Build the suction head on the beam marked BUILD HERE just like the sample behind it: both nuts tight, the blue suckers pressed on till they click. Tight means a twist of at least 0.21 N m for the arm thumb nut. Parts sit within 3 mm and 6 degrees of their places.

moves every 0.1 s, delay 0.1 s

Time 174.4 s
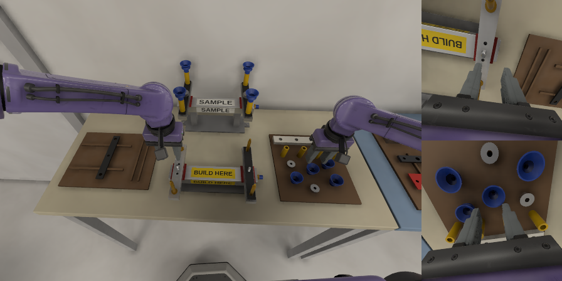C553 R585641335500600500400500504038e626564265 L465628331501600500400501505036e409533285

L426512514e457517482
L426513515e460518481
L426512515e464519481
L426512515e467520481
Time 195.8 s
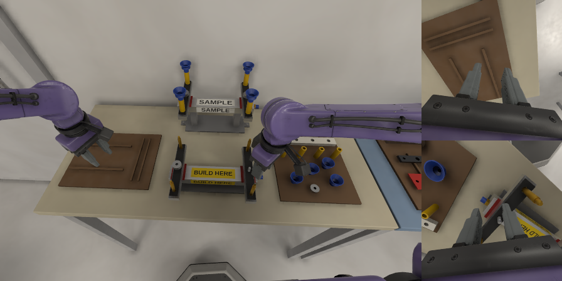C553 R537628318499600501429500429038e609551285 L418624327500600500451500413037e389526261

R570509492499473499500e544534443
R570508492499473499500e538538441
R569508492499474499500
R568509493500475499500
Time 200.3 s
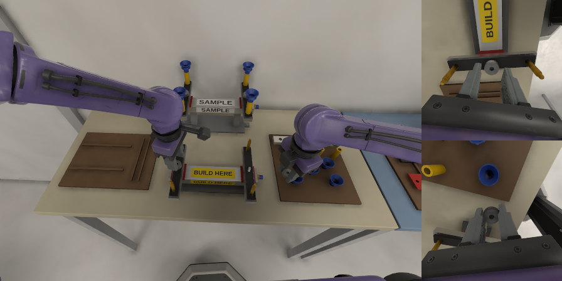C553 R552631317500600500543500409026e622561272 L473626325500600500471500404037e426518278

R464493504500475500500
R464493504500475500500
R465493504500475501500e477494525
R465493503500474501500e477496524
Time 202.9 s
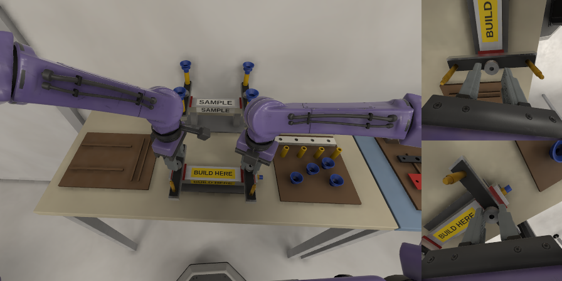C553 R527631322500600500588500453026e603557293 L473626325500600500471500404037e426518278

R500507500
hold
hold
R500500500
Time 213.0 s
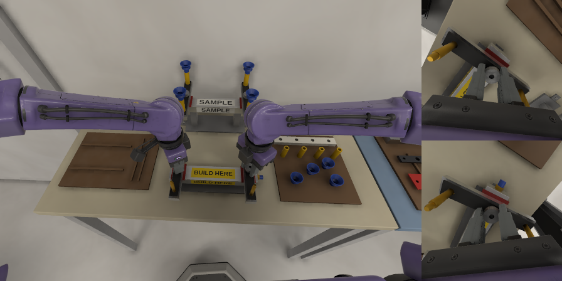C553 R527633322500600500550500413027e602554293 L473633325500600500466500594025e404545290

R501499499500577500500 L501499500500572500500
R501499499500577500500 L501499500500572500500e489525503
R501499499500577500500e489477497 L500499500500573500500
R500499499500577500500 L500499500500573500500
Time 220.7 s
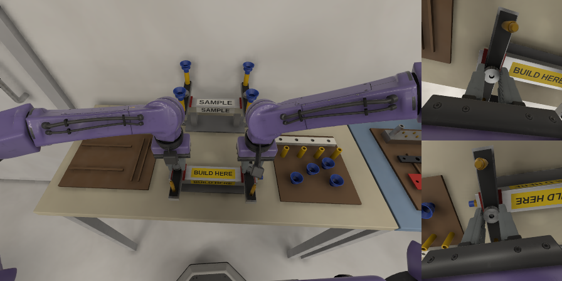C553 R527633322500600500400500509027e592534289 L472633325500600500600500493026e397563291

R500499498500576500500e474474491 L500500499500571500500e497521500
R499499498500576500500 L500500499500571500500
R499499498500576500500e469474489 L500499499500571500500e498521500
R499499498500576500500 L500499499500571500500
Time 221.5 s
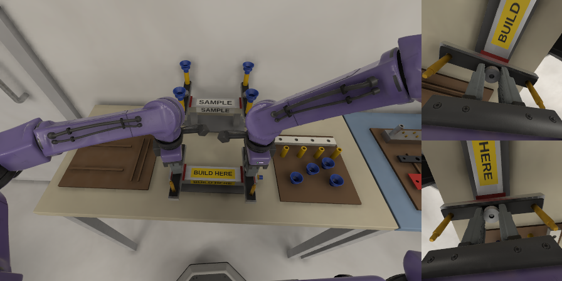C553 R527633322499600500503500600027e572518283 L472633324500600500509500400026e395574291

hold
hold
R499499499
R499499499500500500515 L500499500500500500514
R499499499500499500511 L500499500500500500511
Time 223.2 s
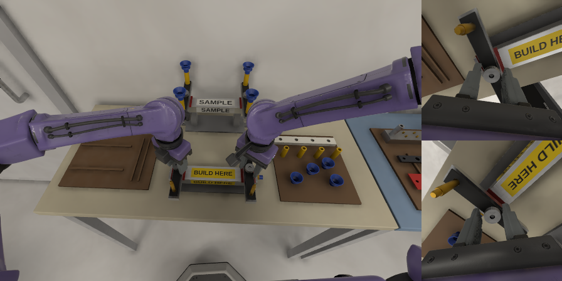C553 R527633322500600500417500556038e583526287 L472633325500600500587500450037e396567292

R500500501500428500500e526528509 L500500500500431500500e504483500
R500500501500428500500 L500500500500431500500
R500500501500428500500e522527507 L500500500500431500500e505482499
R501500500500428500500 L500500500500431500500
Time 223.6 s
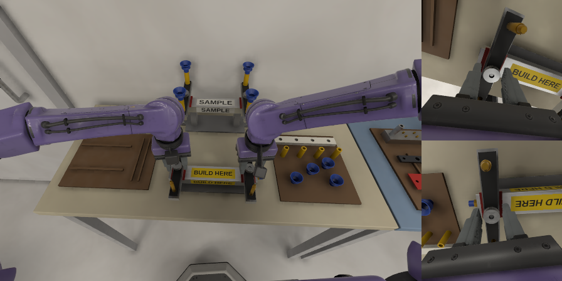C553 R527633322500600500402500483038e591534289 L472633325500600500598500521037e397561292

R501500500500428500500e518526505 L500500500500431500500
R500500500500428500500 L500499500500431500500e506480498
R500500500500428500500 L500499500500431500500
R500500500500428500500 L500499500500431500500
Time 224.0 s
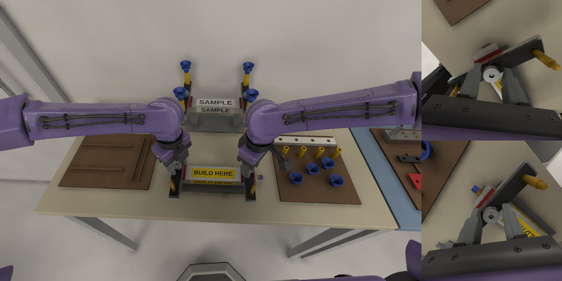C553 R527633322500600500441500419038e596542291 L473633325500600500559500581037e399555291

R500500500500428500500e512522502 L500500500500431500500e510479498
R500500500500428500500 L500500500500431500500
R500500500500428501500 L500500500500431500500
R500500500500428501500e509521502 L500500500500431500500e512478496
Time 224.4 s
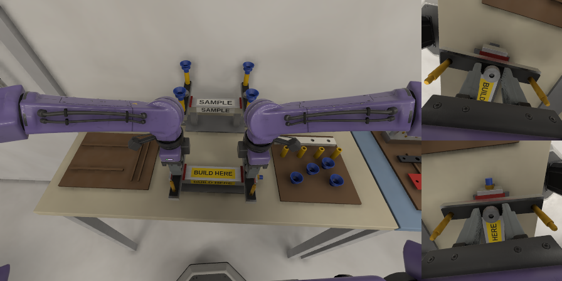C553 R527633322500600500513500401038e600548292 L473633325500600500489500599037e402548291

R500500500500428500500 L499499500500431500500
R500500499500428500500e508521502 L500499500500431500500
R500500500501431500500 L500499500500434500500e515478495
R500500500500449500500 L500500500500451500500
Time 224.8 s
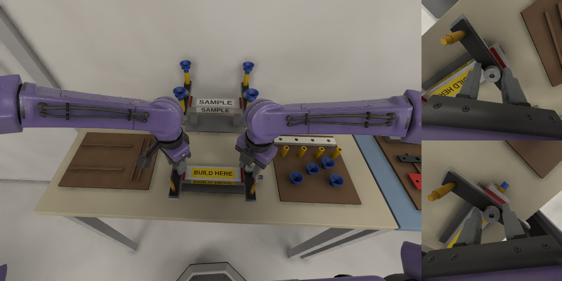C553 R527633322500600500578500438038e602554293 L472633325500600500426500567037e406541289

hold
R500500500500487500500
R500500500500496500462 L499500500500496499463
hold
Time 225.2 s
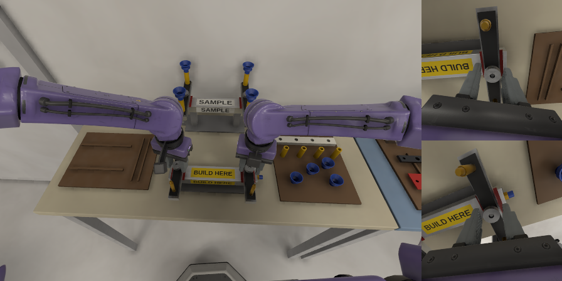C553 R527633322500600500597500477038e603558293 L472633325499600500405499530037e409537288

hold
hold
R500500500500504500500 L500500499500504500500
R500500500500522500500 L500500499500521500500
R500500500500543500500 L500500499500541500500
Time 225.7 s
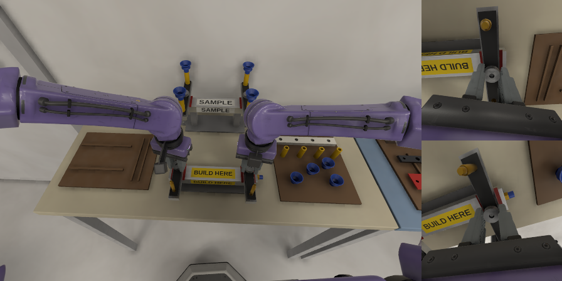C553 R527633322500600500598500478026e603558293 L472633325500600500404500530026e409537288

R500500500500561500500e496485499 L500500499500557500500e486521505
R500500500500569500500 L500500499500565500500
R500500500500572500500 L500500499500568500500e484526505
R500500499500573500500 L500500499500569500500
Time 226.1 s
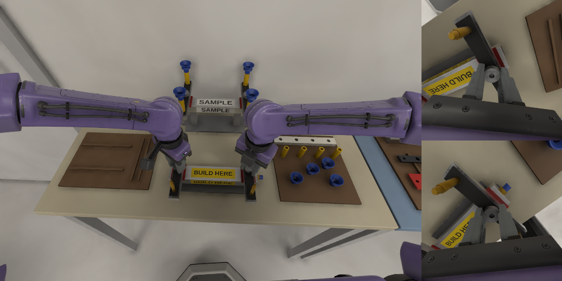C553 R527633322500600500574500432026e602554293 L473633325500600500429500571026e405542289

R500500499500574500500e492480498 L500499500500569500500e487525504
R501500499500574500500 L500499500500570500500
R501500499500574500500e490480497 L500499500500570500500e489524503
R501500499500574499500 L500499500500569500500
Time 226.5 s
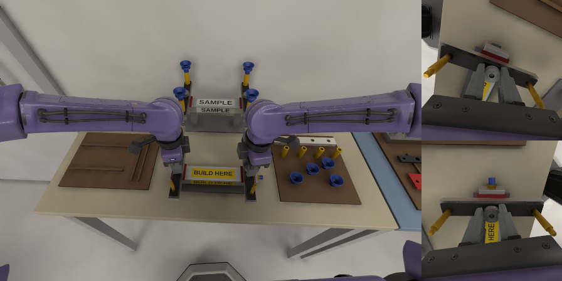C553 R527633322500600500505500400026e600548292 L472633324500600500495500600026e401549290

R501500499500574499500e487478496 L500499500500569500500e490523503
R501499499500574499500 L500499500500569500500
R500499498500574500500e485476495 L500499500500569500500
R500499498500574500500 L500499500500569500500
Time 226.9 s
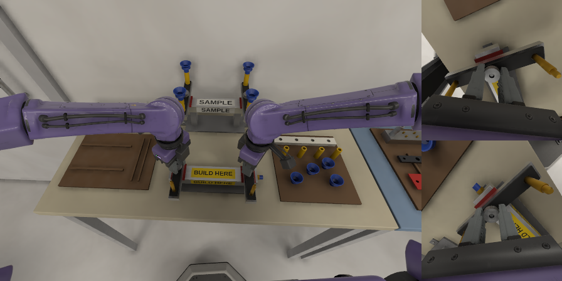C553 R527633322500600500433500426026e596541291 L473633324500600500563500578026e399556291

R500499498500574500500e481475494 L500499500500569500500e494521501
R500499498500574500500 L500499500500569500500
R500499498499574500500e476474492 L500499500500569500500e495522501
R500499498499574500500e473473491 L500499500500569499500
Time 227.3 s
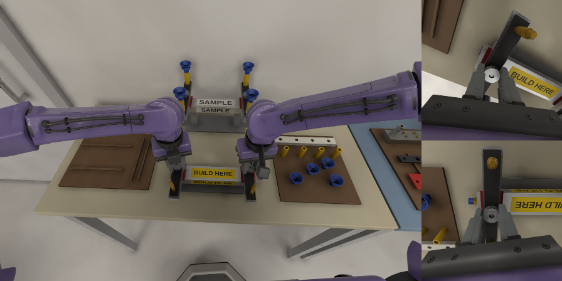C553 R527633322500600500400500494026e590533289 L472633324500600500599500516026e397562292

R500499498499574500500e471474491 L500499500500569499500
R500499499500574500500 L501499500500569499500
R500499499500574499500e467475489 L501499500500569499500
R500499499500574499500 L501499500500570499500
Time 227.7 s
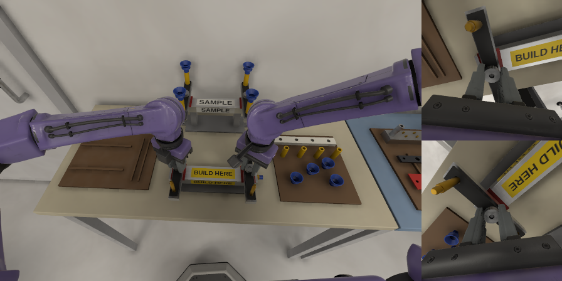C553 R527633322499600500425500567025e582525286 L472633325500600500584500446026e396568292

R500499499500574499500 L501499500500569499500e497519500
R500499499500570499500e450476482 L501499500500566499500
R501499499500552499500 L500499500500549499500
R501499499500531499500 L499499499500529500500
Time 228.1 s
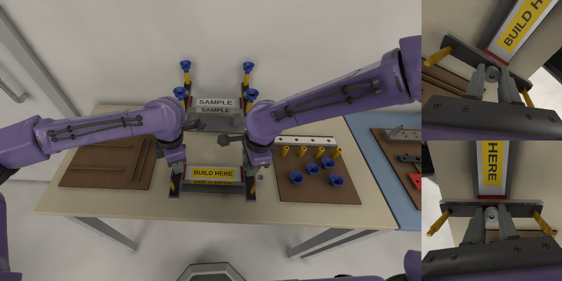C553 R527633322499600500494500600025e571517282 L473633325500600500526500404025e395573292

hold
hold
hold
hold
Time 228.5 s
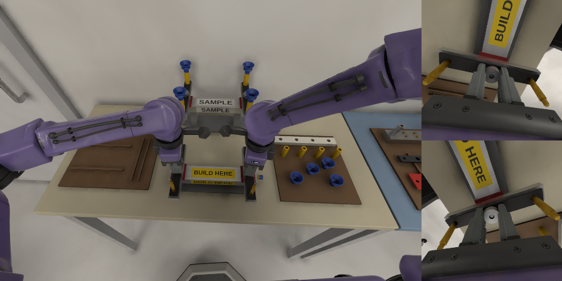C553 R527633322499600500521500598025e564515280 L473633324500600500501500400025e395575292

R501499499500499499514 L499499500500500500515
R501499499500499499513 L499499500500500500513
hold
hold
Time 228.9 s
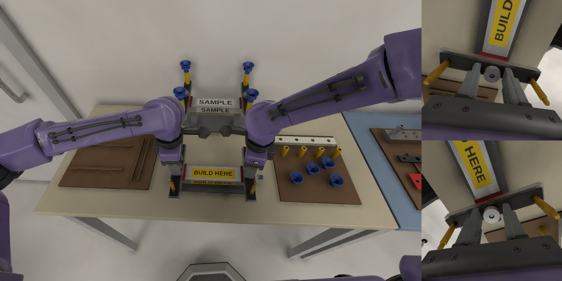C553 R527633322500600500521500598039e564515280 L472633325500600500501500400040e395575292

R500500500499496500500 L501500499500496500500
R500500500499477500500 L501500500500478500500
R500500499499456500500 L501500499500458500500e501491501
R500500499500438500500 L500500500500440500500
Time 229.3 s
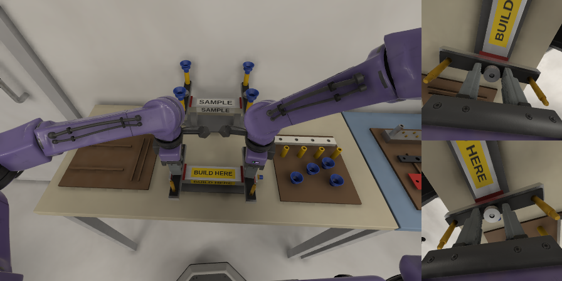C553 R528633322500600500516500599038e565515280 L473633325500600500506500400038e395575292

R500500500500429500500e535517513 L500500500500432500500
R500500500500425501500 L500500500500429500500
R500500501500424501500e539525512 L500500500500428500500e502482500
R500499501500424501500e537526512 L500499500500428500500
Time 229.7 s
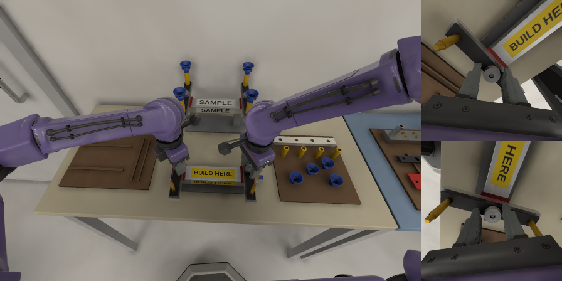C553 R527633322500600500450501586038e574520284 L472633325500600500565500424038e396570292

R500500500500425500500 L500500500500428500500
R500500500501425500500e531528511 L500499500500428500500e504480500
R500500500501425500500 L500500500500427500500
R500500500500424500500e528530509 L500500500500427500500e505480499
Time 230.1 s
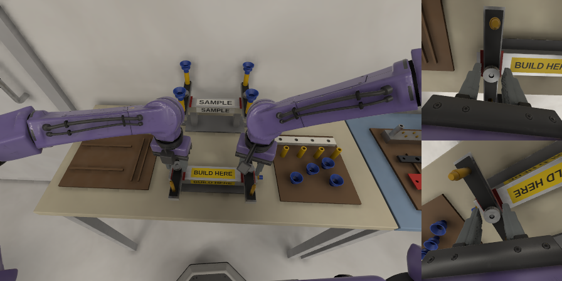C553 R527633322500600500403500523038e584527287 L472633325500600500600500490038e396564292

R500500500500424500500 L500500500500427500500
R500500500500424500500e522529507 L500500499499428500500e506480499
R500500500500425500500 L500499500499428500500
R500500500500425500500e518527505 L499499500500428500500e508479499
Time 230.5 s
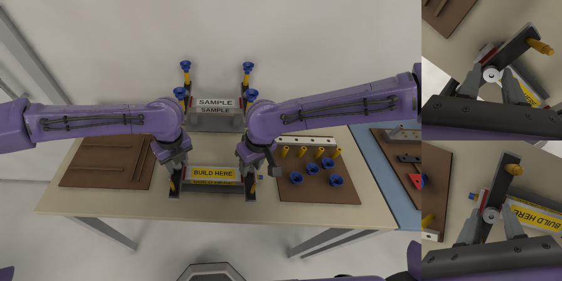C553 R527633322500600500416500446038e592536290 L473633325500600500578500563038e398557291

R500500500500424500500 L499499500500427500500
R500500500500424500500e515525504 L500500500500427500500e509479498
R500500500500424500500 L500500500500427500500
R500500500500424500500e512524503 L500500500500428500500e512478497
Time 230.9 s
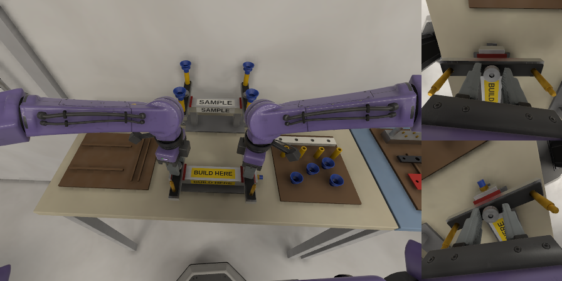C553 R527633322500600500480500402038e598544292 L472633325500600500513500599038e401551291

R500500500500424500500 L500499500500428500500
R500500500500424500500 L500499500500428500500e514477496
R500500500500428501500 L500499500499431500500
R500500500500447501500 L500500500500449500500
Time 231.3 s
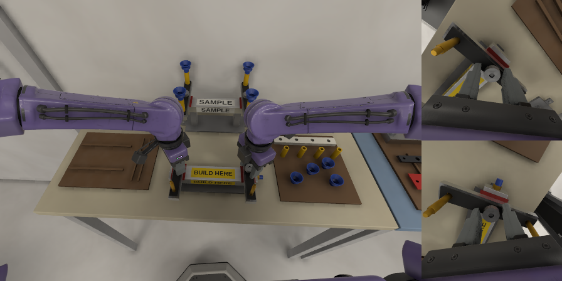C553 R527633322501600500557499418038e601550292 L473633325500600500440500580038e405543290

L500500500500469500500
R500500500500487500500
R500499500501495500462 L499500500500496500462
hold
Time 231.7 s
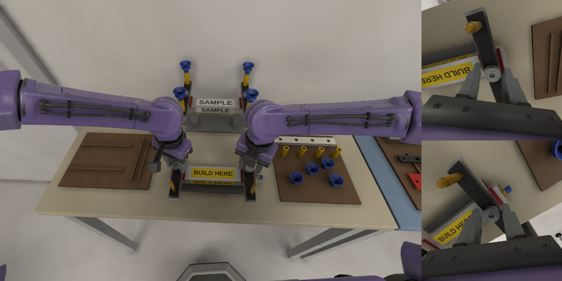C553 R527633322500600500588500452038e602554293 L472633325500600500411500546038e408539289

hold
R500500500500500500500 L500500499
R500500500500504500500e501502500
R500500500500523500500e499497500
R500500500500546500500 L500500499500503500500
